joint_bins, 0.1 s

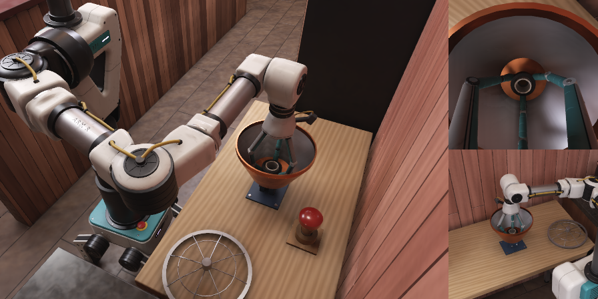R joints 90 24 -83 103 87 -96 170, 576 2 98, 0 0 -100, -1 -100 0, 49, tips 0 -31 198, 26 15 199, -28 16 199. Torso joints 292. Camera 665 -624 793, -25 66 -71, 94 35 0

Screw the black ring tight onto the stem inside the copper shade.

129 128 127 128 129 129 101 71 128 125 128 132 130 129 124 131 129 128
